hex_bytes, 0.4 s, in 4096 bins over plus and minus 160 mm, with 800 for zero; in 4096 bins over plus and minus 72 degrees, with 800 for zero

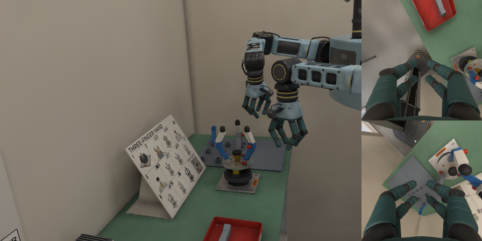R 272 378 1254, 8 97 25, -88 18 -44, 19, tips 19 -17 131, 19 17 131, -19 17 131, -19 -18 131. L 287 384 922, 0 100 1, -62 0 78, 17, tips 19 17 131, 19 -16 131, -19 -16 131, -19 16 131. Base. Camera 674, -3 29 96, 100 10 0

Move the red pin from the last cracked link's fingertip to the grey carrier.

78C869A8166C6F658AD488008008008008008008008008008008008007F58047FC800800800DA0800800800800800800800800800800800800800800800
